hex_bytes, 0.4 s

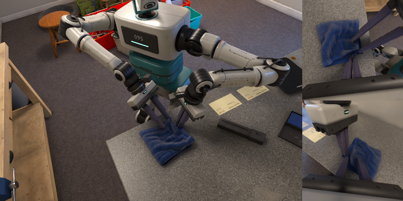R -21 690 479, 53 74 -41, -60 0 -80, 34. L 43 713 481, -26 97 4, -44 -16 88, 4. Camera 741, -8 75 65, 99 11 0

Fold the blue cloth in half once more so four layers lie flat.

8307F7829800800800BBD7FF7F87F27708607F0F8A
